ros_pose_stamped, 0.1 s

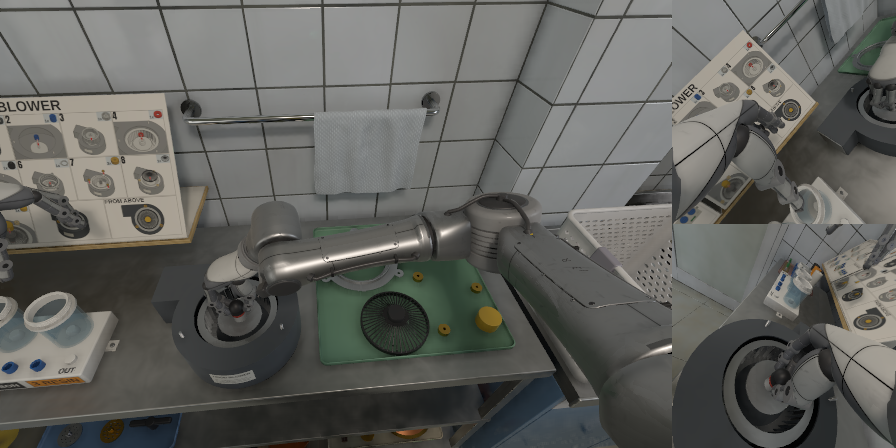R 506 164 100, -2 -1 -100, 16 99 -1, 22, tips 15 30 134, 26 67 136, 7 69 135, -11 44 65. L 532 440 278, 1 0 -100, -94 34 -1, 104, tips 9 10 133, 25 -112 135, 6 -113 135, -11 -113 131. Base. Camera 138 -4 663, 72 -7 -69, -9 -100 0
right_pose: {position: {x: 0.5064, y: 0.1643, z: 0.0998}, orientation: {x: -0.081, y: -0.997, z: 0.005, w: 0.008}}
right_gripper: {position: 0.0218}
right_thumb: {thumb_x: 0.0153, thumb_y: 0.0304, thumb_z: 0.1340}
right_index: {index_x: 0.0264, index_y: 0.0674, index_z: 0.1357}
right_middle: {middle_x: 0.0065, middle_y: 0.0694, middle_z: 0.1351}
right_ring: {ring_x: -0.0107, ring_y: 0.0437, ring_z: 0.0650}
left_pose: {position: {x: 0.5325, y: 0.4398, z: 0.2778}, orientation: {x: -0.573, y: 0.819, z: -0.002, w: 0.002}}
left_gripper: {position: 0.1037}
left_thumb: {thumb_x: 0.0088, thumb_y: 0.0100, thumb_z: 0.1331}
left_index: {index_x: 0.0249, index_y: -0.1124, index_z: 0.1349}
left_middle: {middle_x: 0.0065, middle_y: -0.1126, middle_z: 0.1353}
left_ring: {ring_x: -0.0113, ring_y: -0.1133, ring_z: 0.1313}
base: {forward: 0.0000, left: 0.0000, turn_left: 0.000}

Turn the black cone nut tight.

right_pose: {position: {x: 0.5073, y: 0.1644, z: 0.0999}, orientation: {x: -0.155, y: -0.988, z: 0.001, w: 0.004}}
right_gripper: {position: 0.0061}
right_thumb: {thumb_x: 0.0172, thumb_y: 0.0554, thumb_z: 0.1250}
right_index: {index_x: 0.0236, index_y: 0.0545, index_z: 0.1311}
right_middle: {middle_x: 0.0061, middle_y: 0.0569, middle_z: 0.1300}
right_ring: {ring_x: -0.0107, ring_y: 0.0447, ring_z: 0.0629}
left_pose: {position: {x: 0.5321, y: 0.4396, z: 0.2780}, orientation: {x: -0.573, y: 0.819, z: -0.001, w: 0.002}}
base: {forward: -0.0001, left: 0.0000, turn_left: 0.000}
